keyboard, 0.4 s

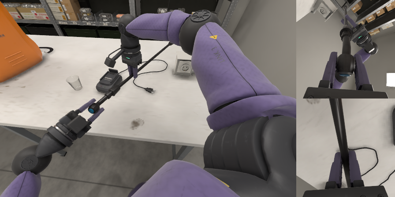R -62 298 396, -1 100 -4, -85 1 52, 11. L -163 286 215, 52 1 85, -55 -76 35, 28. Camera 474, 0 75 66, 100 0 0

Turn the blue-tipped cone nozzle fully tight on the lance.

R> k2 l3 x11 L> d2 f3 s1 i11 j17 x27
